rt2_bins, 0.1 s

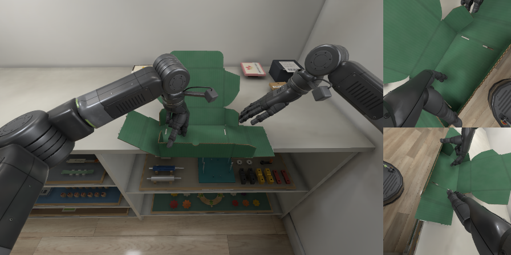R 552 -267 890, -7 -25 -97, 32 91 -26, 29, tips 55 104 75, 27 144 96, 4 152 103, -18 145 97, -39 121 88. L 519 48 864, -43 22 -88, -84 26 48, 96, tips 16 12 123, 24 -106 124, 6 -107 125, -10 -40 66, -21 -39 60. Base. Head 0 36. Camera 155 -1 1274, 71 0 -71, 0 -100 0

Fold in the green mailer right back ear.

0 123 139 129 126 130 120 174 128 128 128 128 128 128 128 128 128 128 128 128 128 128 128 128 128 128 128 128 128 19 128 128 128 128 128 128 128 128 128 128 128 128 128 128 128 128 128 128 128 128
